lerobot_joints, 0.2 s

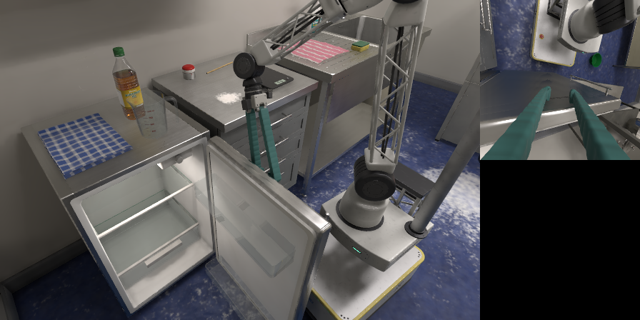R joints 49 5 125 24 69 -64, 448 -215 655, 10 46 -88, -7 89 45, 70. Torso joints 232. Camera 999 417 1414, -43 -64 -63, -83 56 0
{"j1.pos": 49.3, "j2.pos": 4.8, "j3.pos": 125.2, "j4.pos": 23.8, "j5.pos": 69.3, "j6.pos": -64.0, "grip.pos": 37, "t1.pos": 231.9}

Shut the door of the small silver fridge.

{"j1.pos": 47.7, "j2.pos": 4.8, "j3.pos": 125.2, "j4.pos": 26.9, "j5.pos": 66.7, "j6.pos": -58.0, "grip.pos": 37, "t1.pos": 231.9}
